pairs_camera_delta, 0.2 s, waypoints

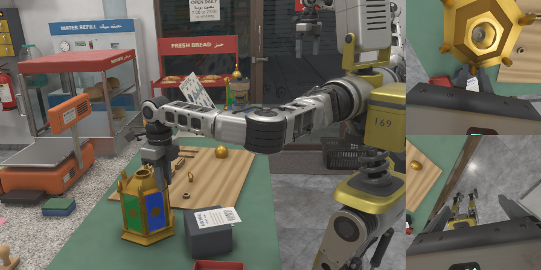R 435 -340 1416, 5 94 34, 76 -25 59, 110. L -106 131 931, 5 94 34, 47 -32 82, 22. Base. Camera 603, -5 -94 -34

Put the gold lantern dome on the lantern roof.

R: position x=+0 y=+0 z=+0 | L: position x=+0 y=-9 z=-3 rotation rx=+0.0 ry=+0.2 rz=+0.1 grip=-1 | base forward=+0 left=+0 turn_left=+0.0
